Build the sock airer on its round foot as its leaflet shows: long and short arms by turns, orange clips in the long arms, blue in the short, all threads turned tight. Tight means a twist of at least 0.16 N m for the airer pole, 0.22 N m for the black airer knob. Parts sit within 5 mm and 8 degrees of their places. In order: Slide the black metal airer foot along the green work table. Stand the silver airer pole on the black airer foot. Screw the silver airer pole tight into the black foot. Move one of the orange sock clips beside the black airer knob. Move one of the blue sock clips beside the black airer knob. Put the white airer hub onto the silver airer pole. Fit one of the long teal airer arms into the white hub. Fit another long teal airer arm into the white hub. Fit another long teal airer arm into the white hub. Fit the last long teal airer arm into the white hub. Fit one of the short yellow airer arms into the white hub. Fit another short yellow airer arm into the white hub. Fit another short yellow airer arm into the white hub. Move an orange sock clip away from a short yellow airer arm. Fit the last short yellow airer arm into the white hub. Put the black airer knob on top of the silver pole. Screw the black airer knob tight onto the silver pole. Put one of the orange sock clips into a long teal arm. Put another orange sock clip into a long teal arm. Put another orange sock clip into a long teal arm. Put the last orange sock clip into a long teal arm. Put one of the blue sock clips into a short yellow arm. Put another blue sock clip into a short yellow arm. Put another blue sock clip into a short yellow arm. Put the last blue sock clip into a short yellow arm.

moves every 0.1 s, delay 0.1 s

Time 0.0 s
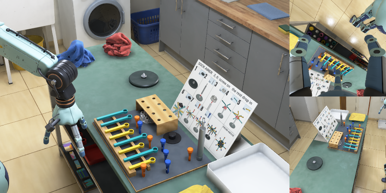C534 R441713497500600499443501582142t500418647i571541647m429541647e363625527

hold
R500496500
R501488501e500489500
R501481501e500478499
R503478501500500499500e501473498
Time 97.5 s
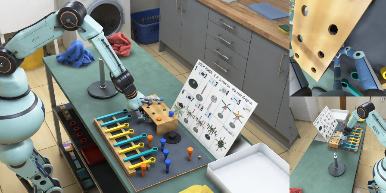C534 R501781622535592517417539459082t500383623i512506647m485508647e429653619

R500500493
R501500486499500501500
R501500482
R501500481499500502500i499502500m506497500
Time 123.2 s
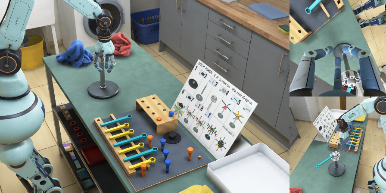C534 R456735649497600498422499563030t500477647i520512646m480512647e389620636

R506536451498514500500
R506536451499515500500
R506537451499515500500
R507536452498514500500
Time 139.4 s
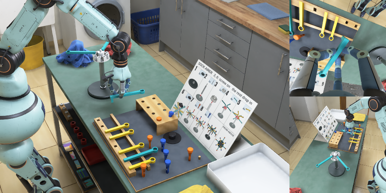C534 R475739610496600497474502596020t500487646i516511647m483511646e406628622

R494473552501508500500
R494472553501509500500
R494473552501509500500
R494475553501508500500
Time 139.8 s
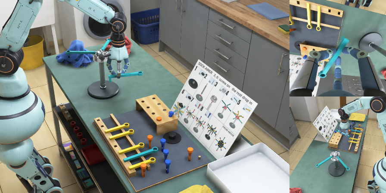C534 R472727633496600498486501599020t500487646i516511646m483511646e398623631

R494478554501508501500
R494484556501508501500
R494490557501508500500
R494495559501508500500
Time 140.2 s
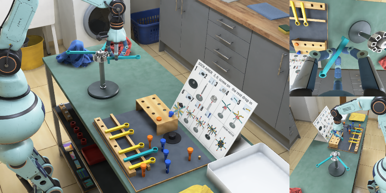C534 R469718656496600499499501600020t500487646i516511646m483511646e393622638

R493499558501508500500
R494503552501508500500
R495507545501507500500
R497514528501504500500
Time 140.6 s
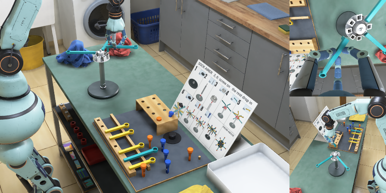C534 R466717681497600499511501599020t500487646i516511646m483511646e395624646

R499519512
R500513503
R500504500
hold
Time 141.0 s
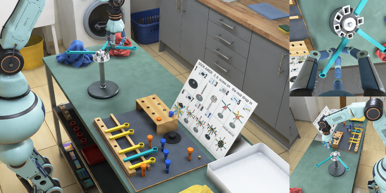C534 R465723689497600500515501599020t500487646i516511646m483511646e397627650

hold
hold
R500501498502500499500
R499503496504499499500
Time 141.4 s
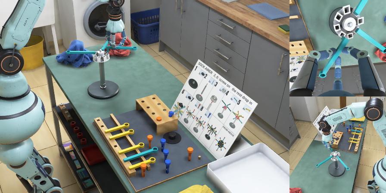C534 R465723689497600501515500599020t500487646i516511646m483511646e397627650

R498503495505499500500
R498504496504499500500
R499505498503500500500
R499506499
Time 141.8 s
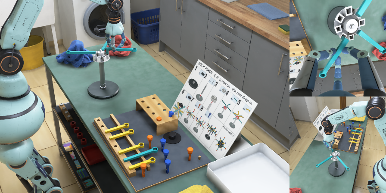C534 R465725687497600507513493599020t500487646i516511646m483511646e396625648

R500506500500500500500
R501506500
R500504500
hold
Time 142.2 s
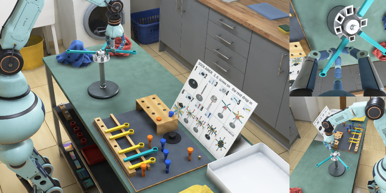C534 R465727687497600507514493599019t500487646i516511646m483511646e397626648

hold
hold
R501505500500500502500
R501510500500500503500
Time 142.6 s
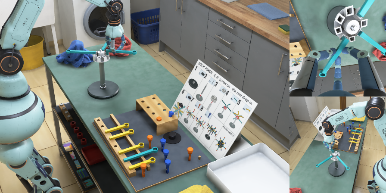C534 R465727687497600508514493599019t500487646i516511646m483511646e397626648

R501511500
R500508500
hold
hold
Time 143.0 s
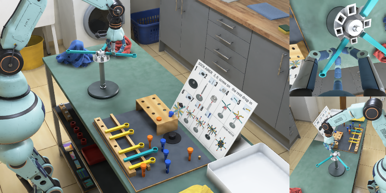C534 R465731687494600507514493599019t500487646i516511646m483511646e399628649

R500501500
hold
hold
hold
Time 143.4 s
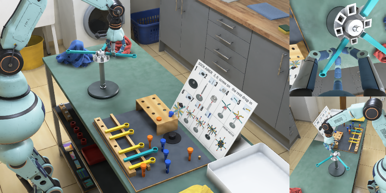C534 R465732687494600507514493599019t500487646i516511646m483511646e399628649

hold
R500500500t500510495i500498500m501499500
Rt500505498i500499500m500499500
Rt500499500i500499500m500499500
Rt500497500i502500499m498500499
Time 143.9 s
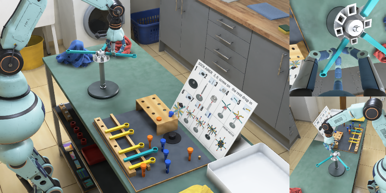C534 R465732687494600507514493599020t500488645i516513647m483512647e399628649

R500498500t500495500i504501500m496501500
R500488500m496501500
R500478496499500500500m498500500
R503480481499498500500t500496500i500499500m501499500
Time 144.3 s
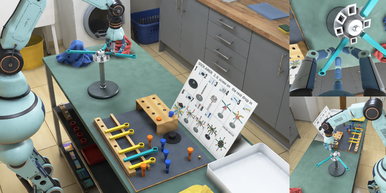C534 R465730687494600507514493599027t500483646i519513646m480513647e399627648

R507488465499496500500t500496501i500498500
R509502452499494500500t500496501m501499500
R511514445499493500500
R511519443499493500500
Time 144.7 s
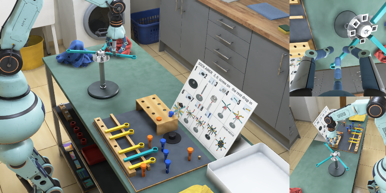C534 R467725673494600506508495599029t500479646i520512646m480512647e397625643

R511519443499493499500t500499500
R510519442498492499500
R510519442498492499500
R511520442499493499500
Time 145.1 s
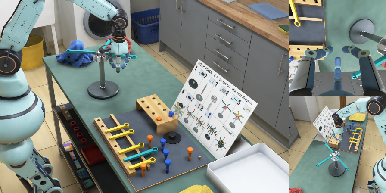C534 R472733648494600504497495600030t500477647i520512646m480512647e401626635

R511519443499493500500
R511519442498493500500
R511519442498493499500
R511519443499493499500
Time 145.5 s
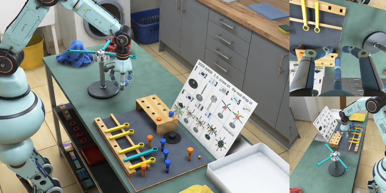C534 R476741622493600503486496599030t500477647i520512646m480512647e408630626

R511519443499493499500
R511519442498492499500
R511519441498492500500
R511519442498493500500
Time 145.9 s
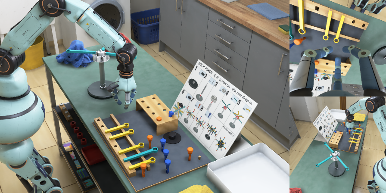C534 R481750597494600501475497597030t500477647i520512646m480512647e416638614

R511520442499493499500
R511520442499493499500
R511519442498493499500
R511520445498493500500
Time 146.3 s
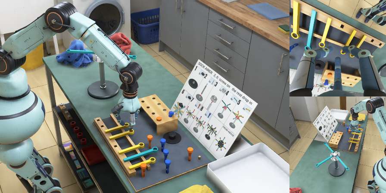C534 R486758571493600500464498593030t500477647i520512646m480512647e423649601

R510523449499493500500
R507525466499495499500
R504524484498498499500
R502515495
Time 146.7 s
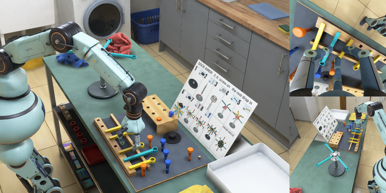C534 R490768551493600499455498590030t500477647i520512646m480512647e427663589

hold
hold
hold
hold
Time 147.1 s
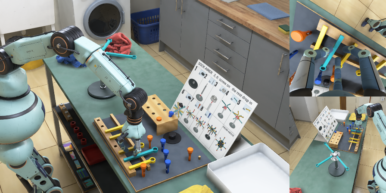C534 R490772549494600497455500589030t500477647i520512646m480512647e428666588

R502506500
R503513499
R503514499
R501512500
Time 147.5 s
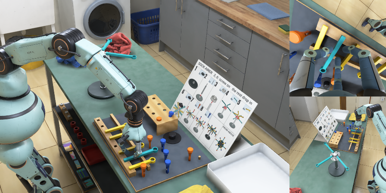C534 R491775549494600497455500589030t500477647i520512646m480512647e429668588

R500508500
R500505500
hold
hold
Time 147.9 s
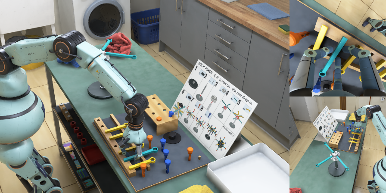C534 R491779549494600497455500589030t500477647i520512646m480512647e430671587

hold
Rt500506500i497498500m503498500
Rt500509498
Rt500509498m503498500
Rt500510497
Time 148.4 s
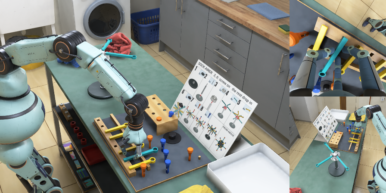C534 R491779549494600497455500589023t500483646i518510647m482510647e430671587

Rt500509497i498498500
Ri498497500m502497500
Ri497495499m503495499
Ri496493498m503492498
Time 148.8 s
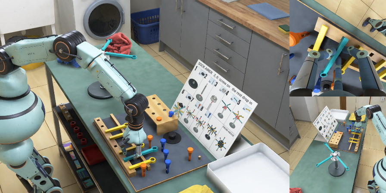C534 R491778549494600497455500589021t500486646i517511647m483512647e430671587

Ri496492497m504491497
R500501500i496491497m504490497
hold
hold
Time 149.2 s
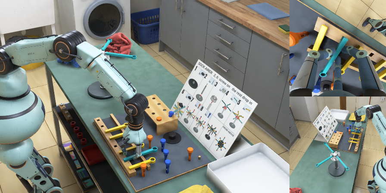C534 R491779549494600497455500589020t500485646i517509647m483509647e430671587

R500490500
R500479500
R500471500500500499500
R499469501501500499500
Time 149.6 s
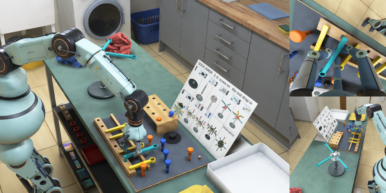C534 R491773549494600497455500589020t500484647i517509647m483508647e429668588

R498468504501501499500
R496470509501503500500
R492472523500512500500
R487474536500520500500
